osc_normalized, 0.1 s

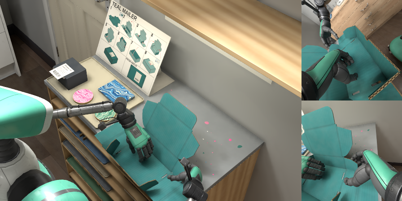R 538 -149 872, -10 76 -64, 98 -3 -19, 63, tips 15 8 124, 21 87 125, 4 86 126, -12 86 122, -27 88 109. L 494 35 838, 6 -1 -100, 3 100 0, 36, tips 15 -22 124, 22 -73 125, 4 -72 125, -12 -73 122, -28 -75 109. Base. Camera -103 -717 2083, 47 53 -70, 75 -66 1

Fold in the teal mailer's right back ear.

[-0.079, 0.038, 0.008, 0.000, 0.000, 0.000, -0.30, 0.000, 0.000, 0.000, 0.000, 0.000, 0.000, 0.000, 0.000, 0.000, 0.000, 0.000, 0.000, 0.000, 0.000, 0.000, 0.000, 0.000, 0.000, 0.000, 0.000, 0.000, 0.22, 0.000, 0.000, 0.000, 0.000, 0.000, 0.000, 0.000, 0.000, 0.000, 0.000, 0.000, 0.000, 0.000, 0.000, 0.000, 0.000, 0.000, 0.000]
